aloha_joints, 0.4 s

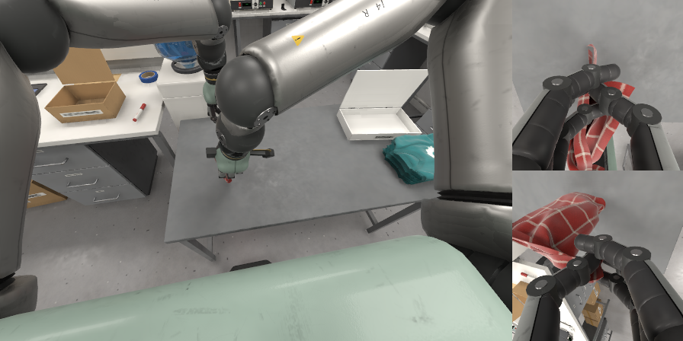R joints 122 15 -100 131 -70 -4 28, 430 14 1033, 40 17 -90, -92 4 -40, 0, tips 0 -6 143, 23 -12 141, 0 10 149, -23 1 145. L joints 119 -1 -123 66 -70 38 -118, 625 11 1035, 3 -1 -100, -6 -100 0, 0, tips 0 0 143, 23 12 140, 0 -14 148, -23 7 141. Torso joints 713. Base. Head -10 55. Camera 126 -13 1428, 56 -10 -82, -17 -98 0
[2.069, -0.022, -2.141, 1.147, -1.225, 0.660, -2.054, 0.00, 0.000, 0.000, 0.143, 0.023, 0.012, 0.140, 0.000, -0.014, 0.148, -0.023, 0.007, 0.141, 2.123, 0.268, -1.754, 2.293, -1.222, -0.072, 0.481, 0.00, 0.000, -0.006, 0.143, 0.023, -0.012, 0.141, 0.000, 0.010, 0.149, -0.023, 0.001, 0.145, 0.713, 0.000, 0.000, 0.000, -0.174, 0.961]

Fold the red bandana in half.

[2.131, -0.030, -2.151, 1.107, -1.253, 0.689, -2.070, 0.00, 0.000, -0.019, 0.130, 0.023, 0.012, 0.140, 0.000, 0.006, 0.141, -0.023, 0.009, 0.140, 2.242, 0.258, -1.747, 2.231, -1.192, 0.079, 0.452, 0.00, 0.000, 0.014, 0.131, 0.023, -0.012, 0.141, 0.000, -0.009, 0.140, -0.023, -0.008, 0.140, 0.711, 0.000, 0.000, 0.000, -0.174, 0.961]
